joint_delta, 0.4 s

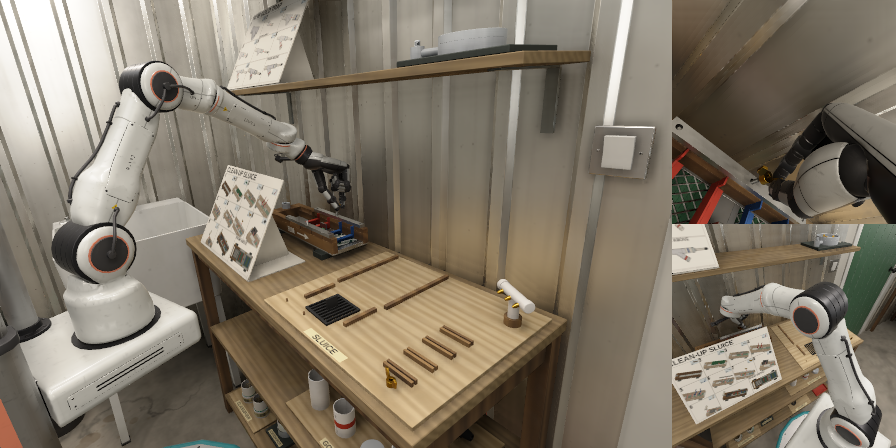R joints -1 27 90 -61 42 43, 771 -92 131, 0 -28 -96, 92 -37 11, 0, tips 22 57 176, 24 77 178, 10 64 89, -15 60 80, -32 59 72. Torso joints 478. Base. Camera -213 -814 483, 75 57 -33, 58 -81 -7

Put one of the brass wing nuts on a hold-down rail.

R492494525437493591500t503515495i502484494m500500500r501500500l501500500 B500500500
